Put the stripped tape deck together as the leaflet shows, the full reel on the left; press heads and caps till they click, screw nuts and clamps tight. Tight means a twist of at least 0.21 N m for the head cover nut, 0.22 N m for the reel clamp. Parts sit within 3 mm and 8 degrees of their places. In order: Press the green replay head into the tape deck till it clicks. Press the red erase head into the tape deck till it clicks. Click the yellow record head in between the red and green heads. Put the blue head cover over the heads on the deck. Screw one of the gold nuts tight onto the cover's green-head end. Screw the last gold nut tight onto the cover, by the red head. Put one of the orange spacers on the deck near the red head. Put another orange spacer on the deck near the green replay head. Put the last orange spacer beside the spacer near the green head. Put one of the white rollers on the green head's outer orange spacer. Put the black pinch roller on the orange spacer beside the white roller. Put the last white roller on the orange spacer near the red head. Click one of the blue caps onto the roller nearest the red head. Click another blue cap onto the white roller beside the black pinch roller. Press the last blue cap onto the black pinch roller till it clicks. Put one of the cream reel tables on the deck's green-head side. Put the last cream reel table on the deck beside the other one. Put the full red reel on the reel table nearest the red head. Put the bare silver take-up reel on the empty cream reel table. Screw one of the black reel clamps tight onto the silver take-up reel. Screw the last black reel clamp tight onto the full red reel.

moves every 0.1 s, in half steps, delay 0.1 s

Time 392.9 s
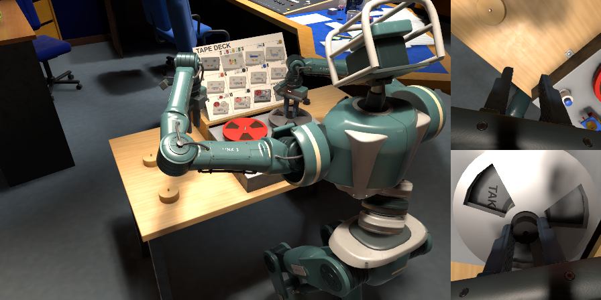C536 R568686560500600500438500578029e643640560 L477653483500600501554499584032e475625413

R500500500500610500500
R500500500502612501500
R500500500500612500500
R500500500500610500500
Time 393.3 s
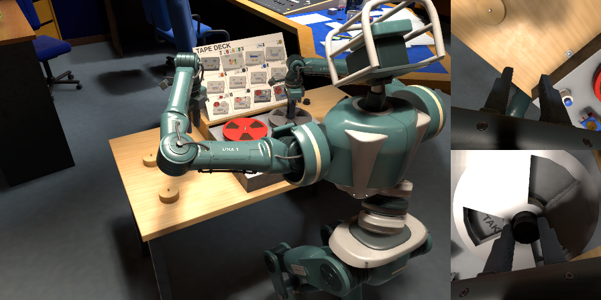C536 R568686560500600500514500599029e644640560 L477653483500600501554499584032e475625413

R500500500500610500500
R500500500500610500500
R500500500501610498500
R500500500501610498500
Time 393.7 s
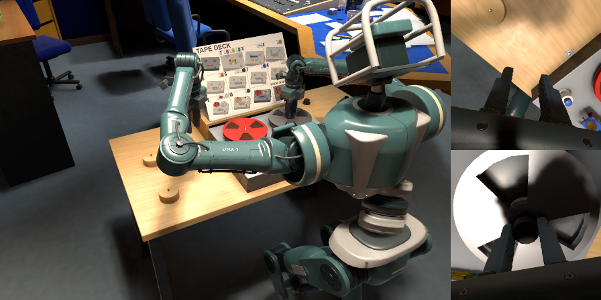C536 R568686560500600500581500559029e644640560 L477653483500600501554499584032e475625413

R500500500501612498500
R500500500501610498500
R500500500501610498500
R500500500501610498500
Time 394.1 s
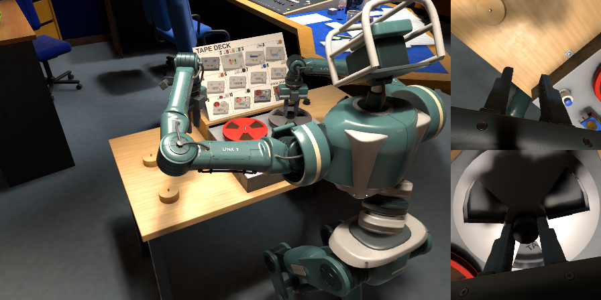C536 R568686560499600500598501483028e644640560 L477653483500600501554499584032e475625413

R500500500501610498500e498490499
R500500500500610500500
R500500500500610500500
R500500500500604500500
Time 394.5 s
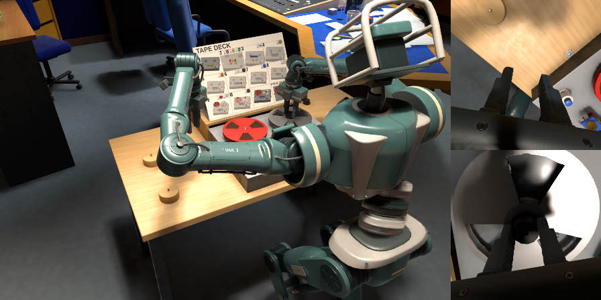C536 R568686560500600501556501417028e644638560 L477653483500600501554499584032e475625413

R500500500500566500500
R500500500500526500500
hold
hold
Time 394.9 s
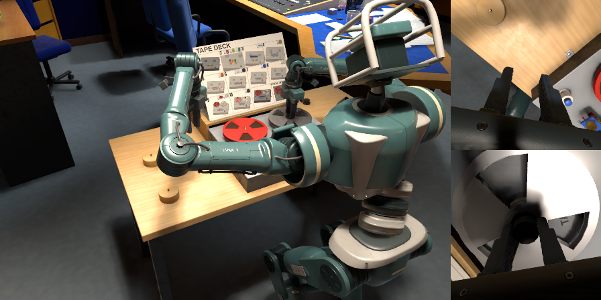C536 R568686560500600501529501404028e644638560 L477653483500600501554499584032e475625413

R500500500500500500515
hold
hold
hold
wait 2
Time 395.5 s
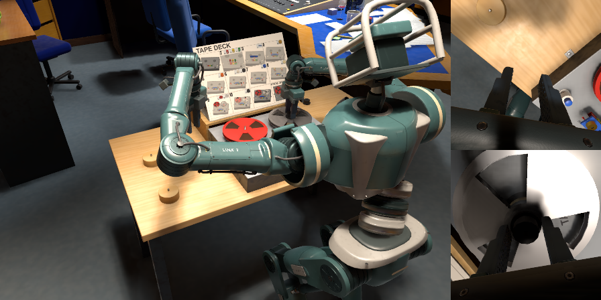C536 R568686560500600501529501404043e644638560 L477653483500600501554499584032e475625413

R500500500500492500500
R500500500500456500500
R500500500500414500500
R500500500500394500500
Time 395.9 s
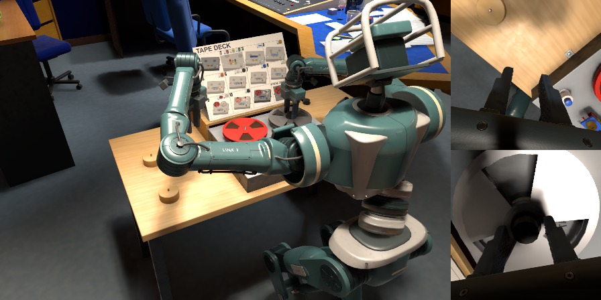C536 R568686560500600501557501418044e644639560 L477653483500600501554499584032e475625413

R500500500500390500500
R500500500500390500500
R500500500500390500500
R500500500500390500500
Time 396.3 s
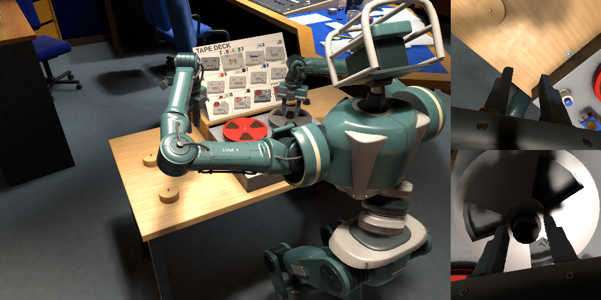C536 R568686560500600500599501484044e644639560 L477653483500600501554499584032e475625413

R500500500500390500500
R500500500500388500500
R500500500500390500500
R500500500500390500500
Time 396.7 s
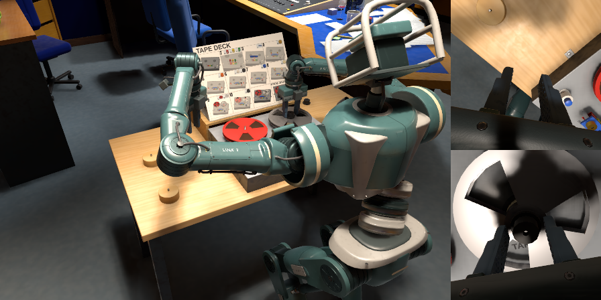C536 R568686560500600500580500560044e644640560 L477653483500600501554499584032e475625413

R500500500500390500500
R500500500500390500500
R500500500500390500500e500494500
R500500500500388500500
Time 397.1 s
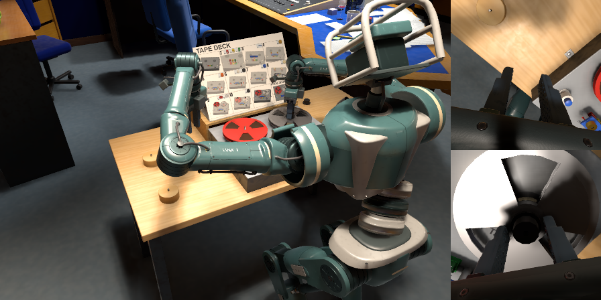C536 R568686560500600500512500599044e643640560 L477653483500600501554499584032e475625413

R500500500500390500500
R500502500500390500500
R500500500500390500500
R500500500500390500500
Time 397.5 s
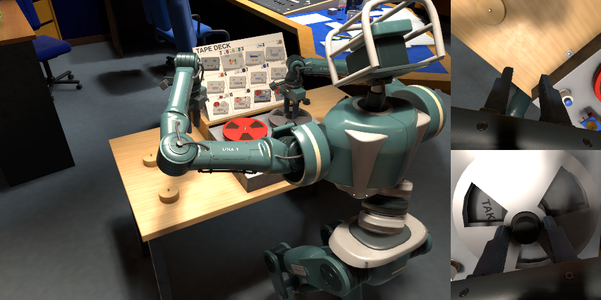C536 R568686560500600501437500577044e643640560 L477653483500600501554499584032e475625413

R500500500500390500500
R500500500498388499500
R500500500498388499500
R500500500500390500500
